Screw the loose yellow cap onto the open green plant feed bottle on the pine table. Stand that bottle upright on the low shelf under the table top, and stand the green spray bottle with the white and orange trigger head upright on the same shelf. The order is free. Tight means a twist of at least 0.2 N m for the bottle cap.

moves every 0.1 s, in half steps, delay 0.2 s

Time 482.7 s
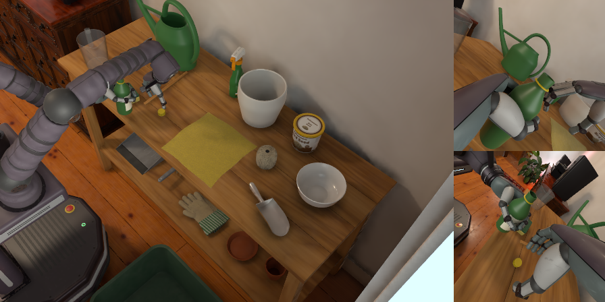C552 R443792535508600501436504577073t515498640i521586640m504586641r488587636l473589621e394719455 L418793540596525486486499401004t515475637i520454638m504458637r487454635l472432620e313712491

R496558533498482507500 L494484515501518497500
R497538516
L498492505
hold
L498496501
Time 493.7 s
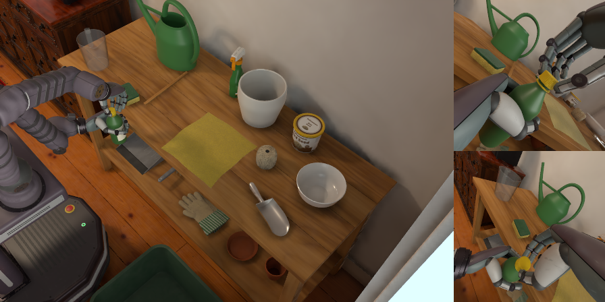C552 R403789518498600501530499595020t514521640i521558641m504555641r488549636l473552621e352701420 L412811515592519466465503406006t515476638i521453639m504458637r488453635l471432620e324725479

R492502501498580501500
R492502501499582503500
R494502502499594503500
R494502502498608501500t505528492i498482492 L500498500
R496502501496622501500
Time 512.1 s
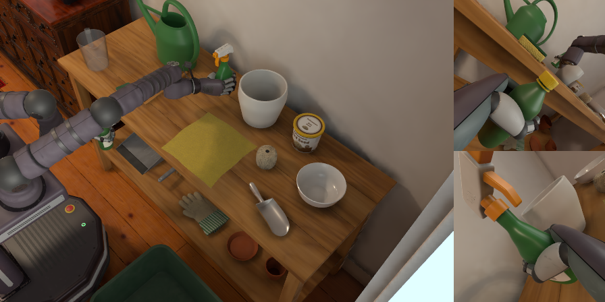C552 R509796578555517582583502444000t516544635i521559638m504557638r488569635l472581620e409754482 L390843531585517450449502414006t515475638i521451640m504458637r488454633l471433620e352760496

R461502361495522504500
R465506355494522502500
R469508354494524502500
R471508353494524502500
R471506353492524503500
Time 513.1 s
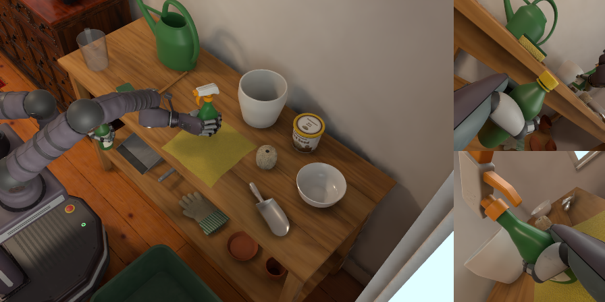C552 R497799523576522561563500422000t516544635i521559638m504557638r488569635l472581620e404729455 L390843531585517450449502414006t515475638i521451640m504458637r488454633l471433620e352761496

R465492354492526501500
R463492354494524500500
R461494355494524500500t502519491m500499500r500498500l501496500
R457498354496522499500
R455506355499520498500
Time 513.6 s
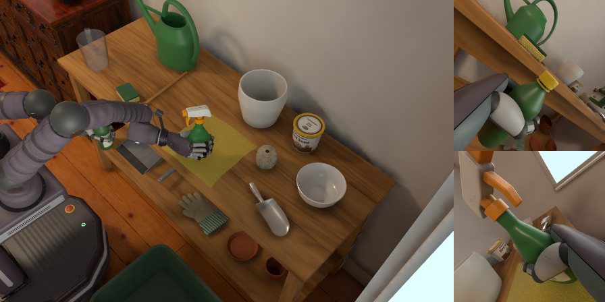C552 R491799493584525547550497413000t516544635i521559638m504556638r488569635l472581620e397721444 L390843531585517450449502414006t515475638i521451640m504458637r488454633l471433620e352761496

R456516359503518497500
R459526362505516496500
R463538373507512496500
R469546386509510495500
R477546407509508497500
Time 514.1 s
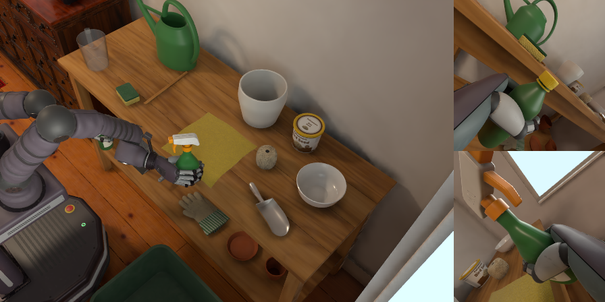C552 R483802465590523537538497408000t517544635i521559638m504556638r487569636l473581620e392716436 L389843531585517450449502414006t515475638i521451640m504458637r488454633l471433620e352761496

R484540427509504497500
R489528455
hold
R495502491501502502500
R497498497499502503500
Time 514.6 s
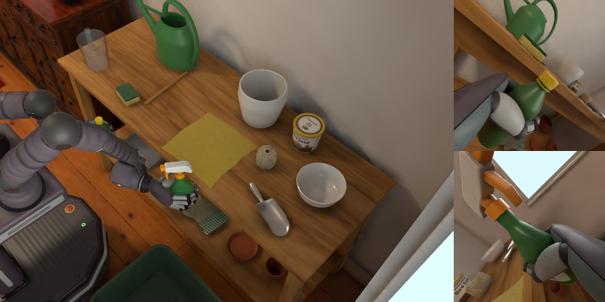C552 R480810449592517535535502406000t517544635i521559638m504556638r487569636l473581620e395720432 L390843531585517450449502414006t515475638i521451640m504458637r488454633l471433620e352761496

hold
hold
hold
hold
hold
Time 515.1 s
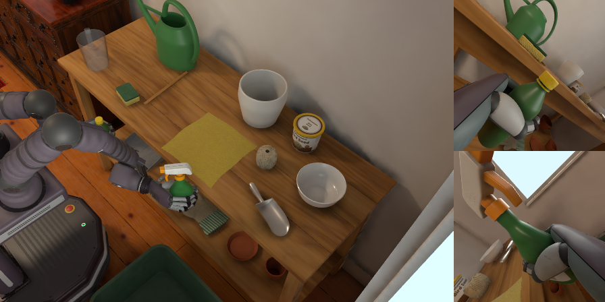C552 R480811448592518534534502406000t517544635i521559638m504556638r487569636l473581620e395720432 L390843531585517450449502414006t515475638i521451640m504458637r488454633l471433620e352761496

R498496501
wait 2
R498498501m500498499r500497500l499496501 L498500501
R498504501e500510494 L498506501e499508496
R498514501e500520494 L498516501t501485497e499518496
R497526499t502519491r500497499l501497500e498530494 L498526501e499528496
R498536501e499540498 L497538499e499540496
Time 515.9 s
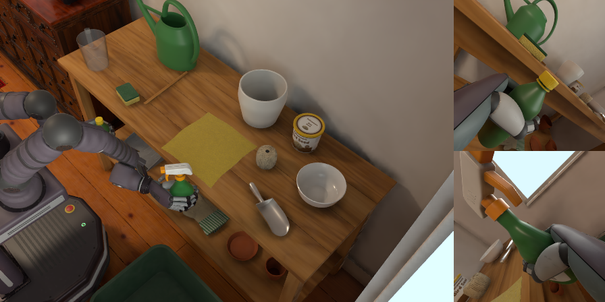C552 R480812448592518534534502406000t517544635i521559638m504556638r487568636l472580621e396721432 L390844531585517450449502414006t515475638i521451640m504458637r488454633l471433620e352762496

R496548499e503550501 L497550499e500550500
R496558499e507560502 L497560499e503560503
R496560499e507560502 L496562501e503562503
R497556499e504558501 L498558501e501558502
R498548501e498552501 L498552501e499552498
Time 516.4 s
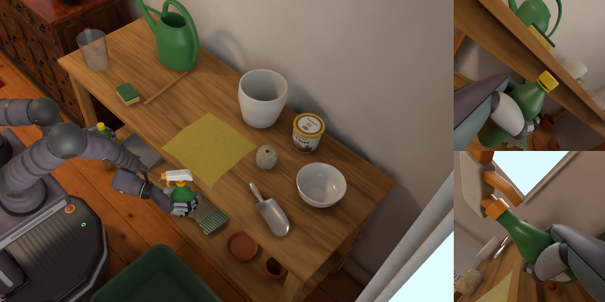C552 R480822448592518534534502406000t517544635i521559638m504556638r487568636l472580621e397731432 L389855531585517450449502414006t515475638i521451640m504458637r488454633l471432620e352772496

R497548499e497552499 L498550501e499550498
R498548501e498554501 L498552501e499552498
R497548499e497554499 L497550499e499550498
R498548501e497552499 L497550499e497550499
R497548499e496552499 L497548499e497548499
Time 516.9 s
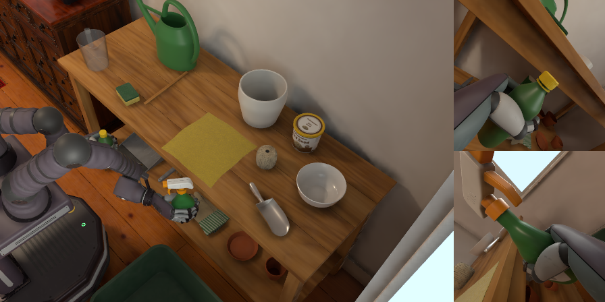C552 R480833448592518534534502406000t517544635i521559638m504556638r487568636l472580621e397742432 L389865531585517450449502414006t515475638i521451640m504458637r488454633l471432620e352783496

R496550499e498554501 L498552501e499552498
R496550499e498554501 L498552501e499552498
R496550501e498554501 L498552501e499552498
R498548501e497554499 L498550501e499552498
R498548501e497552499 L498550501e499550498
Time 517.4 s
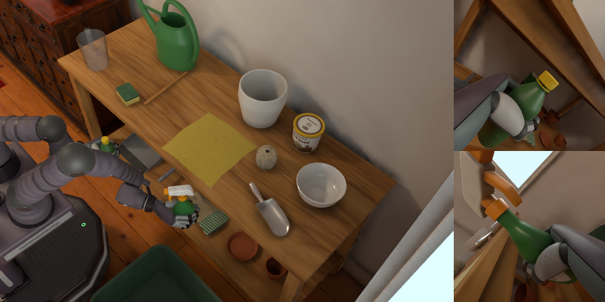C552 R480844448592518534534502406000t517544635i521559638m504556638r487568636l472580621e397753432 L389876531585517450449502414006t515475638i521451640m504458637r488454633l471432620e352794496

R497546499e497552499 L498550501e499550498
R497550499e500552500 L498552501e500552500
R497548499e498552501 L498550501e500550500
R497548499e498552501 L497548499e497548499
R498546501e498552501 L497548499e497550499
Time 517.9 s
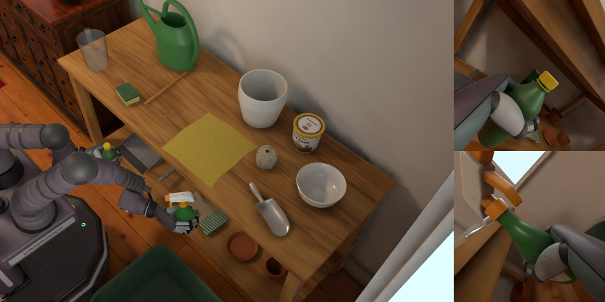C552 R480853448592518534534502406000t517544635i521559638m504556638r487568636l472580621e397761432 L389886531585517450449502414006t515475638i521451640m504458637r488454633l471432620e352802496

R498548501e498552501 L497550499e499550498
R498548501e497552499 L498550501e499550498
R498548501e497552499 L498552501e499552498
R497546499e497552499 L498550501t503485497e499550498
R497546499e498550501 L498550501e499550498
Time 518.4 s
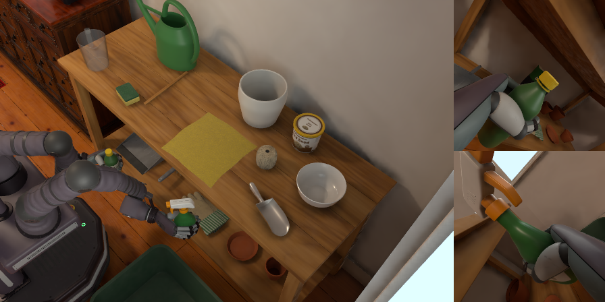C552 R480863448592518534534502406000t517544635i521559638m504556638r487568636l472580621e397771432 L389896531585517450449502414006t515475638i521451640m504458637r488454633l471432620e352812496

R497546499e498550501 L500548500e499548498
R498544501e496550499 L500546500e497546499
R498540501e490546497 L498540501e494540496
R498528501e489536498 L498530501e494532496
R497516499e491524499 L498518501e494520496
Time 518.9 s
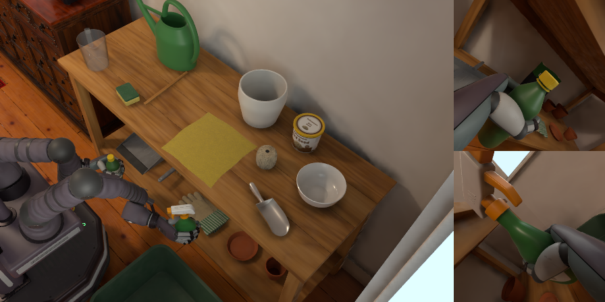C552 R480874448592518534534502406000t517544635i521559638m504556638r487568636l472580621e397783432 L390907531585517450449502414005t516475638i521451640m504458637r488454633l471433620e352824496

Re496512499
hold
hold
hold
R513512502498500501500i499489497m500499500r501497499l500498500 L504506505
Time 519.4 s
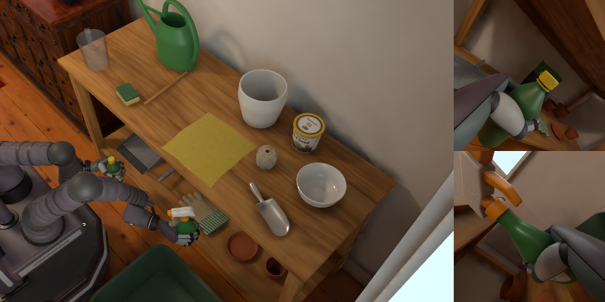C552 R480877448592518534534502406000t517544635i521559638m504556638r487568636l472580621e395786432 L389909531585517450449502414005t516475638i521451640m504458637r488454633l471433620e352827496

R533528504497500499500 L511512513500498500500
R556550504497502497500 L520522523500496500500
R576564506496502495500 L529528530498494501500
R592578509496504495500 L535534535498492501500e508530525
R603588511496504495500 L538538538498492501500
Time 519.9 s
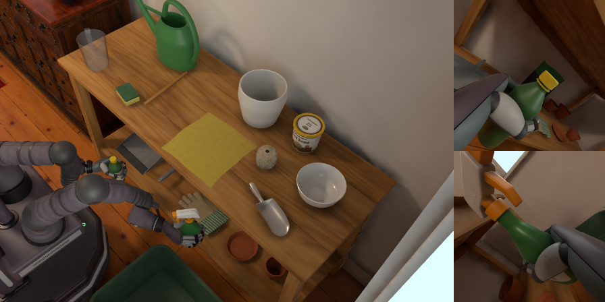C552 R486882449593517533534500406000t516544635i520560638m504556638r488568636l472581621e400790433 L392911533586517451450502413005t516475638i521451640m504458637r488454633l471433620e352828497

R608592514496504495500 L541540539500492500500
R613592514 L541542541500492500500
R613590516497502497500 L544546542500492500500
R615590514 L547550545500492500500e510548535
R615590509499498503500 L553558551502494499500t501485498e510556537
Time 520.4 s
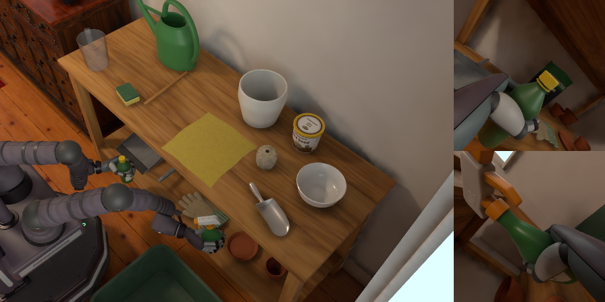C552 R507900451594513531532498405000t516544635i520560638m504556638r488568636l472581621e415811438 L400919541588516455455501411005t516475638i521451640m504458637r488454633l471433620e354834503

R613592502499496504500 L560564560501494497500e509570539
R606596494502494506500 L565572567
R595602489503492508500 L566576570
R579610484503492508500 L561572566
R563616481 L552566558500498500500
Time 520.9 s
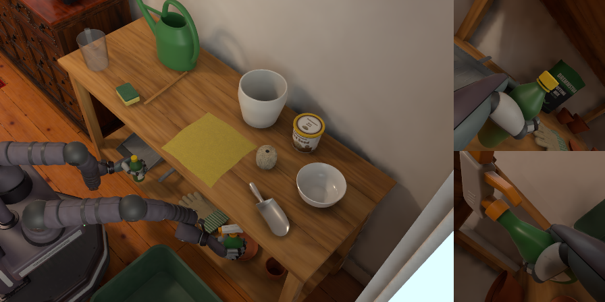C552 R531921452593514534535498406000t516544635i520560638m504556638r488568636l472581621e424841443 L413934554590515459458502409006t515476638i521451640m504458637r488454633l471433620e357849513

R545616483500494506500 L541554545e495562535
R531612485 L529544535
R518598490 L518532521
R510584492 L511522513
R504564494 L506514506
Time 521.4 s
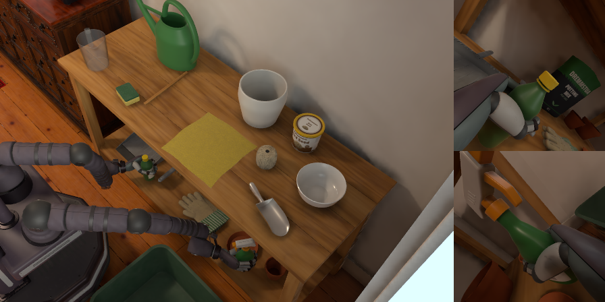C552 R541945449591516538538500408000t516544635i520560638m504556638r488568636l472581621e423869445 L421945563590514459458502409006t515476638i521451640m504458637r488454633l471433620e356860521

R501544497 L501510504
R499530498 L500510500
R497522499 L497514499
R497518499 L497516499
R498514501 L498514501
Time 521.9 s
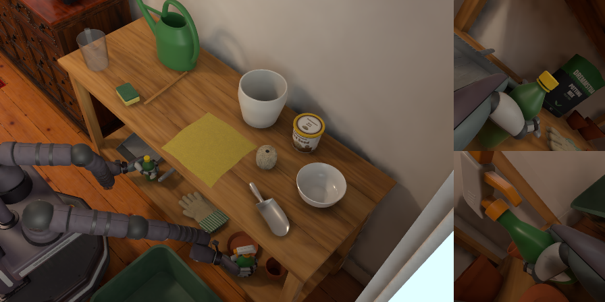C552 R542955449591516538538501408000t516544635i520560638m504556638r488568636l472581621e419883448 L422948564590514459459502409006t515476638i521451640m504458637r488454633l471433620e355863522

L500508500
R498502501
Rt502519491r500498500
Lt502484497i500508497
hold
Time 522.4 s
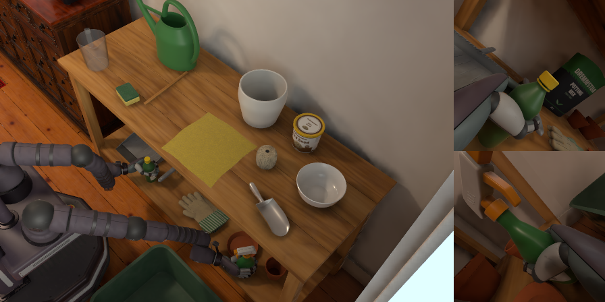C552 R542957449591517538538500408000t516544635i520560638m504556638r488567636l472581621e417886449 L422950564590514459459502409006t515476638i521451640m504458637r488454633l471433620e355865523

hold
R498500501502498499500t501510496i500494499r500499500l500499500 Lt500492499i499504499r500501500l500501500
Rt500499500i500499500m500499500r500501500l500499500 L498498501t499500500i499500500r500501500l500501500
Rt500498500i500502500m500502500r500502500l500502500 Lt500502500i499498500m500498500r500498500l500498500
R497498499502500499500t500497500i500504500m500505500r500505500l500504500 L497498499499500498500t500504500i500496500m500495500r500496500l500495500
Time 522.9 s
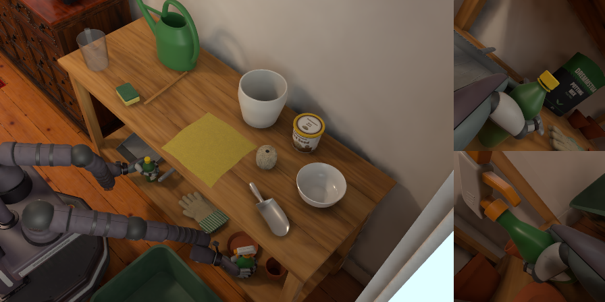C552 R542957449591517538538500408000t516544635i520560638m504556638r488568636l472581621e417886449 L422950564590515459459502409007t516476638i522451640m504458637r488454634l471432620e355865523

Rt499483502i500512501m500512501r500510500l500507500 Lt500509500i500485500m500482502r498482501l500489500
Rt499462504i500526502m500520502r500516500l500522500 Lt499523501i501473500m500474503r498476502l500480501
R498496501t499453504i500534502m500525503r500524501l500526497 Lt500530501i499465500m500463503r499465502l499471501
Rt500467502i500522501m500522502r500518500 Lt499524500i500471500m500473502r500476502l500479501
Ri501507500m500516500r500510499l500505498 Lt500509499i499484500m500478500l502493499
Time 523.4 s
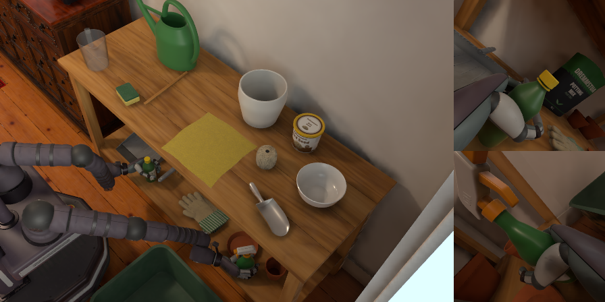C552 R542957449591517538538501408045t515516639i520580640m504572640r488582636l472599622e417887449 L422950563590514459459502409047t515494640i522429640m504436639r486433635l471416621e355865523

Ri501497499r500499499l500497502 Li500495500m500489500r501490500
Rt500499500i500497500l500493502 L500498500t500498500l501502499
Lr501494499l500502500
Rt500499500l500494500 Ll500501500
R499496498l500493500
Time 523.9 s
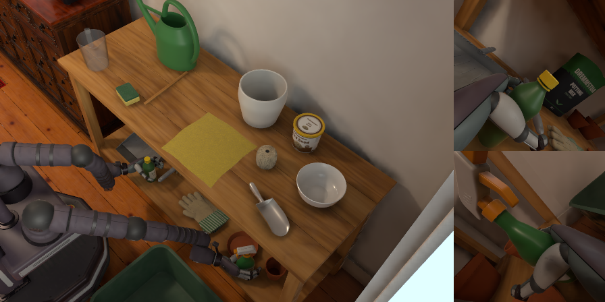C552 R542957449591516538538501408085t515492640i521593641m504593640r488593636l472603621e417887449 L422950563590514459459502409086t515508639i521407640m504407640r487407636l472403621e355865523

hold
R499496496l500496500 L496498501
R499496496 L486494507
L469490515
R488490489500502500500 L449484524e500492506
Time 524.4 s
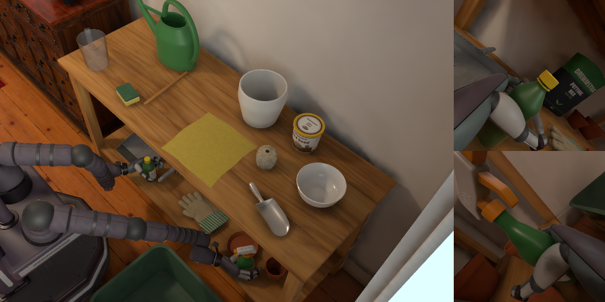C552 R542957448591516538538501408086t515491640i521592641m504593640r488593636l472596621e417887449 L421950564590514459459502409086t515508639i521407640m504407640r488407636l473404621e355865523

R473484482500506500500 L430480530e499492511
R450474471500510500500 L414474538e499492515
R428466463500512500500 L403472544e497494522
R409456455500512500500 L401472544e496500525
R393448452499510498500 L408474540
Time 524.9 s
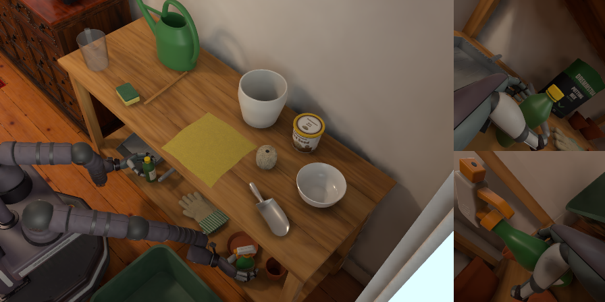C552 R537955445592517535535501406086t515491640i521592641m504593640r488593636l472596621e420880446 L410947569590514460459502409086t515508639i521407640m504407640r488407636l473404621e355863525

R390446451 L422478533
R394448456 L439482527
R411456463 L462488517
R430466473
R456478483
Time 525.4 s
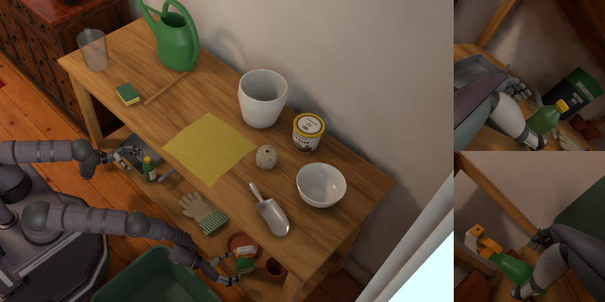C552 R516945436594516530530500405086t515491640i521592641m504593640r488593636l472596621e425855438 L394942576590514459459502409086t515508639i521407640m504407640r488407636l473404621e354863530

R476486491
hold
hold
hold
hold
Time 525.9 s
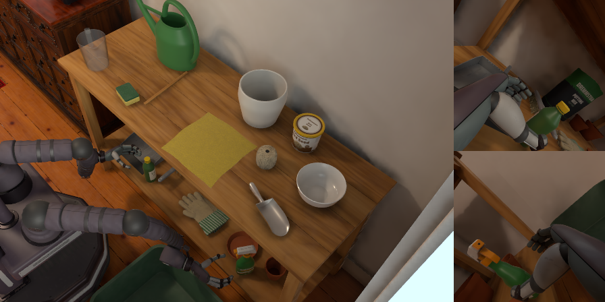C552 R510943433594516530530500405086t515491640i521592641m504593640r488593636l472596621e425851436 L393942577590514459459502409086t515508639i521407640m504407640r488407636l473404621e354863531

hold
R500498500
R502498499
hold
L500500500
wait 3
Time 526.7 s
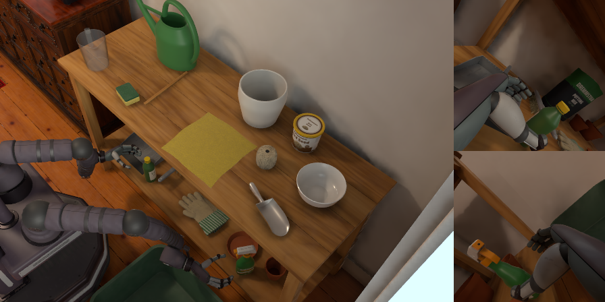C552 R511943433594516530530500405086t515491640i521592641m504593640r488593636l472596621e425851436 L393942577590514459459502409086t515508639i521407640m504407640r488407636l473404621e354863531

hold
hold
hold
hold
hold
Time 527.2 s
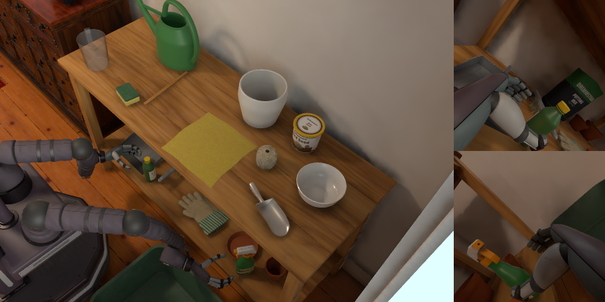C552 R511943433594516530530500405086t515491640i521592641m504593640r488593636l472596621e425851436 L393942577590514459459502409086t515508639i521407640m504407640r488407636l473404621e354863531

done
